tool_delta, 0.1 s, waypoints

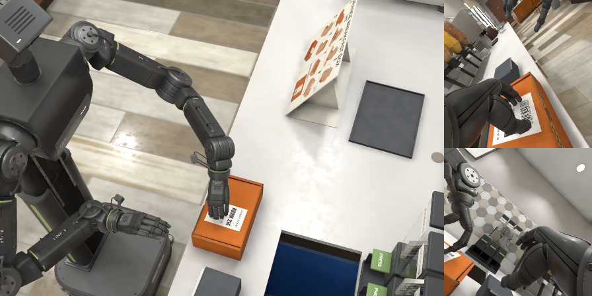R -211 1252 581, 83 51 -22, 48 -86 -18, 62, tips 12 2 104, 18 77 106, 3 76 105, -11 77 102, -23 78 91. L -66 1332 691, 0 100 0, 9 0 100, 37, tips 13 -15 105, 18 -64 106, 4 -65 105, -11 -64 102, -23 -66 92. Base. Camera 2323, -3 83 56, 100 3 0

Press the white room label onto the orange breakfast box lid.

R500500500499500500500t500500500i500500500m500500500r500500500l500499501 L498497507504501503501t500500500i500500500m500500500r500500500l500500500 B500500500
